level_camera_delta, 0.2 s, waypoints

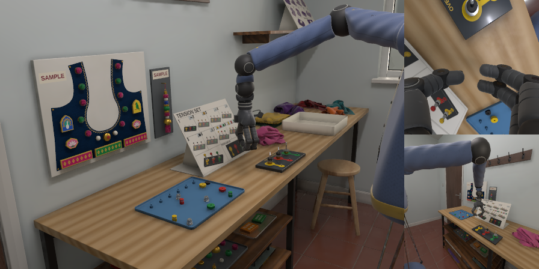R 171 475 1485, 1 100 0, 30 0 -95, 23, tips 0 -24 158, 15 22 160, -15 21 160. Camera 581, -1 26 96, 100 4 0

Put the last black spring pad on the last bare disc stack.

R459501469500466501501t500500500i500500500m500501499
